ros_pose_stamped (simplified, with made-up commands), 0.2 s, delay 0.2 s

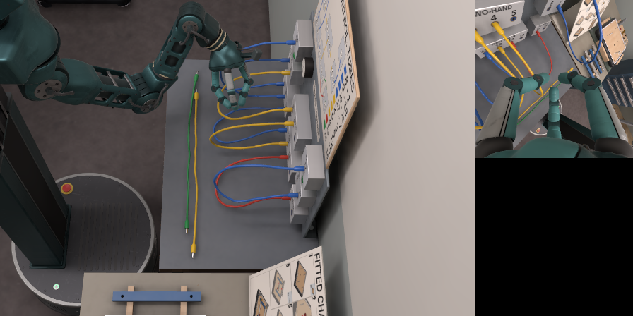R 521 56 1108, 21 -69 -69, -88 -44 17, 20, tips 0 -18 152, 15 9 153, -16 9 152. Base. Camera 426 -769 2428, 7 45 -89, 100 -3 6
pose: {position: {x: 0.5213, y: 0.0560, z: 1.1079}, orientation: {x: 0.800, y: -0.454, z: 0.285, w: 0.269}}
gripper: {position: 0.0196}
thumb: {thumb_x: 0.0000, thumb_y: -0.0180, thumb_z: 0.1524}
index: {index_x: 0.0153, index_y: 0.0088, index_z: 0.1528}
middle: {middle_x: -0.0162, middle_y: 0.0093, middle_z: 0.1523}
base: {forward: 0.0000, left: 0.0000, turn_left: 0.000}

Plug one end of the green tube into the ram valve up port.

pose: {position: {x: 0.4801, y: -0.0297, z: 1.0412}, orientation: {x: 0.800, y: -0.487, z: 0.238, w: 0.257}}
gripper: {position: 0.0200}
thumb: {thumb_x: 0.0000, thumb_y: -0.0185, thumb_z: 0.1524}
index: {index_x: 0.0155, index_y: 0.0091, index_z: 0.1530}
middle: {middle_x: -0.0160, middle_y: 0.0091, middle_z: 0.1522}
